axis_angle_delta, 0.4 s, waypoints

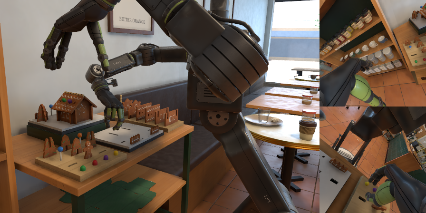R 403 -18 918, 5 17 -98, -93 36 1, 27, tips 15 26 125, 24 68 126, 6 67 125, -10 40 66, -22 39 59. L 306 400 1188, 0 0 -100, -100 0 0, 96, tips 15 12 123, 21 -106 124, 4 -106 125, -13 -107 122, -28 -104 102. Base. Camera 11 958 1236, 20 -95 -22, -98 -21 2

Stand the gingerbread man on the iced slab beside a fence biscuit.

right position: 5.1 10.1 -0.7; rotation: 0.89 -0.46 -0.03 4.5; gripper: 2.7; thumb: 0.0 -0.1 0.0; index: 0.0 0.0 0.0; middle: 0.0 0.0 0.0; ring: 0.0 0.0 0.0; little: 0.0 0.0 -0.1
left position: 0.0 0.1 0.0; rotation: -0.90 0.44 -0.06 0.1
base: 0.0 0.0 0.0
